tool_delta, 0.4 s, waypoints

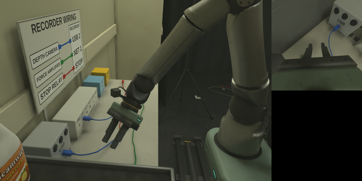R -76 438 520, -48 74 -47, -71 -1 70, 31. Base. Camera 537, 1 44 90, 100 -2 0

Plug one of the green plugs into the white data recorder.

R462461479536499462500 B500500500
